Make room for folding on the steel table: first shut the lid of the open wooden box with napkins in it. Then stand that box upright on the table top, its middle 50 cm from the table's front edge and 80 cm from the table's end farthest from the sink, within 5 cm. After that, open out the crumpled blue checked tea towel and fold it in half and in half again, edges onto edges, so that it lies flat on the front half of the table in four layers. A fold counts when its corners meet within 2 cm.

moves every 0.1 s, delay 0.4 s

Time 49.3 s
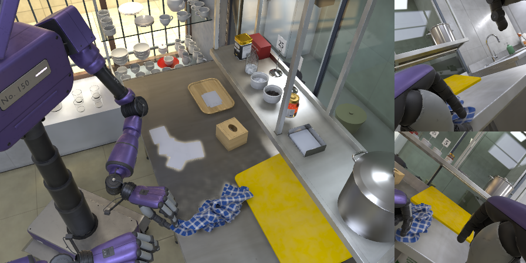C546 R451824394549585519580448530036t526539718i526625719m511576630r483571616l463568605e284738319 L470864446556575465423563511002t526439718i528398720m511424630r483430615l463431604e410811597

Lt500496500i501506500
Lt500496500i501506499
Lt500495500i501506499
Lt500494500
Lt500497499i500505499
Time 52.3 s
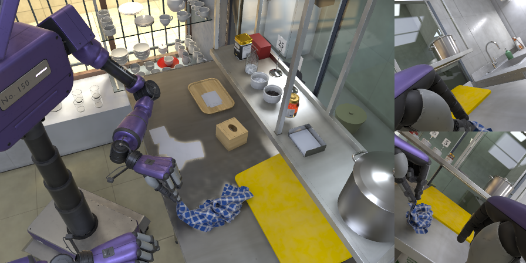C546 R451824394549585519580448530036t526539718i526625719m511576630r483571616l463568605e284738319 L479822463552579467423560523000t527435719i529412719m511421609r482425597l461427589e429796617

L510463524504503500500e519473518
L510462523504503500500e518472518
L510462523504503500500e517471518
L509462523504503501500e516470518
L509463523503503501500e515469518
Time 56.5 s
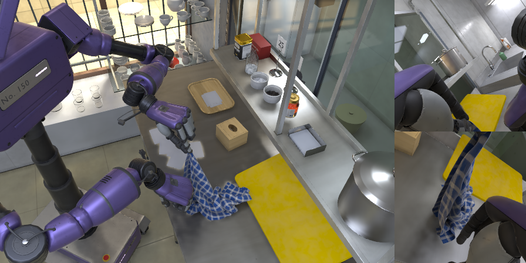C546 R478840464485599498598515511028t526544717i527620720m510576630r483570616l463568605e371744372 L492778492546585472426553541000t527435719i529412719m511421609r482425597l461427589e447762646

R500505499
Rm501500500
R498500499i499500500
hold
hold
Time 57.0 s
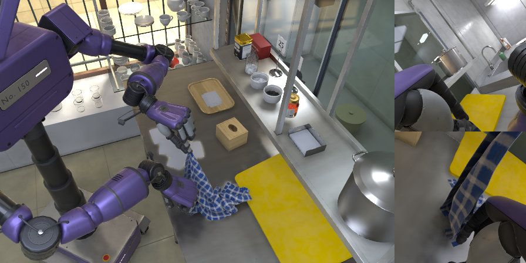C546 R480851466485599498598515509028t526544717i527620720m510576630r483570616l463568605e372749377 L492778492546585472426553541000t527435719i529412719m511421609r482425597l461427589e447762647

hold
R504506502
R509514503
R508518503
R506515501
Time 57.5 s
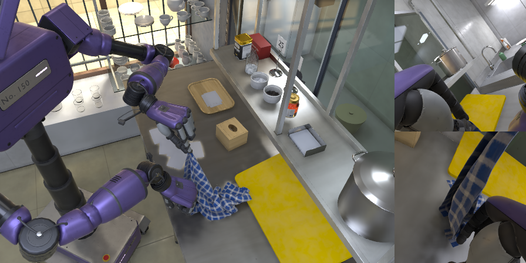C546 R480851466486599499599514509028t526544717i527620720m511576630r483570616l463568605e371749376 L492777492545585472426553541000t527435719i529412719m511421609r482425597l461427589e447762647

R502512501
R499510500
R498506500
R496506500
R491505498 L497501498
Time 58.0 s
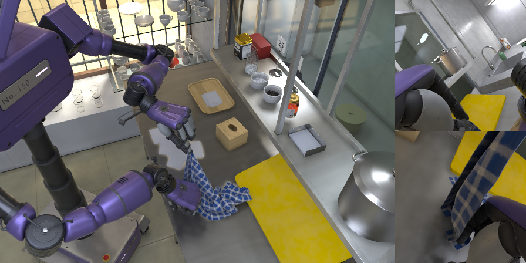C546 R484859466485599499598515509028t526544717i527620720m511576630r483570616l463568605e373753381 L492778492545585472426553541000t527435719i529412719m511421609r482425597l461427589e447762647

R486505496e499502500 L494501496
R482505494i499501500e498501498 L491502495
R481505493 L491502495
R482505493 L492502495
R483505493 L493502495
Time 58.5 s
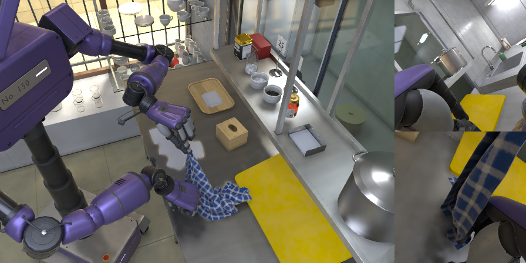C546 R483860466488599499599512509028t526544717i527620719m511576630r483570616l463568605e371754379 L491778491545585472426553541000t527435719i529412719m511421609r482425597l461427589e447762646

R482505493i500499500 L492502495
R482505493 L491502495
R482505494 L492502495
R482505494 L493503496
R482505494i500498500 L493503496
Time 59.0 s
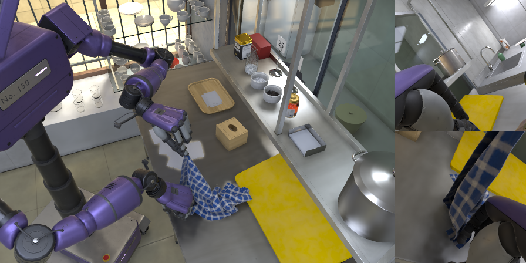C546 R476860463489599499599511509029t526544717i526621719m511576630r483570616l463568605e367755373 L487779489546584472426554541000t527435719i529412719m511421609r482425597l461427589e447765643

R482505494 L491502495
R481505493e500498498 L491502495
R481505494 L492502495
R483505494 L493503496
R485505495 L493502496
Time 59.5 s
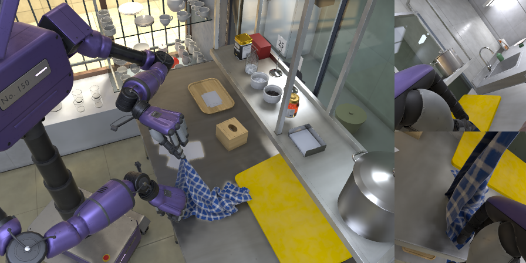C546 R467860460489599500599511509028t526544717i526620719m511576630r483570616l463568605e361756366 L483781486546584472426554541000t527435719i529412719m511421609r482425597l461427589e447768638

R489505496
R493504498
R496499499 L499499500
R497494499
R498489500499500500500
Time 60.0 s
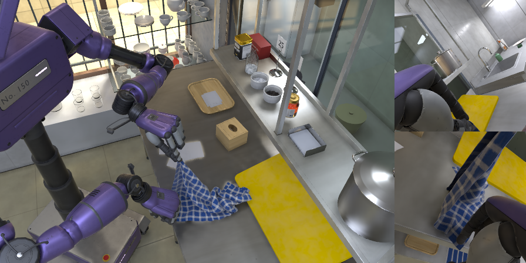C546 R461860458489599500599511509028t526544717i526620719m511576630r483570616l463568605e357756362 L480782484546584472426554541000t527435719i529412719m511421609r482425597l461427589e446770635

R498488500500499497500
R497495500501499493500i499500500 L498499501
R496502500502500489500i499500500
R495505499503500487500i499500500
R495505500504499486500i501500500
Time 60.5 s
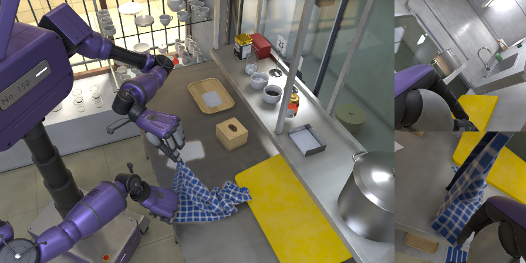C546 R460856457490599499599510510028t526544717i526620719m511576630r483570616l463568605e356754360 L480782484545585472426553542000t527435719i529412719m511421609r482425597l461427589e446771635

R496505499504499486500i501500500e473521492
R496506500503499486500
R496506500503499485500i499500500
R495507499504499485500
R495507500504500485500
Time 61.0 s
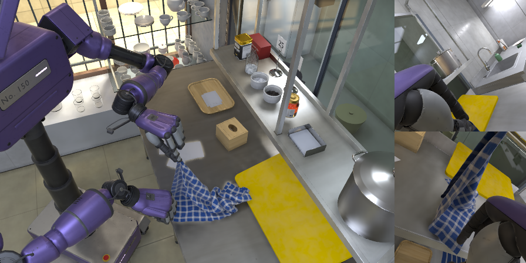C546 R460857457513599504599486510028t526544717i527620720m511576630r483570616l463568605e342765354 L480782484545585472426553542000t527435719i529412719m511421609r482425597l461427589e446770635

R496507499504500485500
R496507500504499485500e467531509
R496507499503500485500e466532512
R496507500503500485500e465534518 Le503496498
R496507500503500486500e466534522
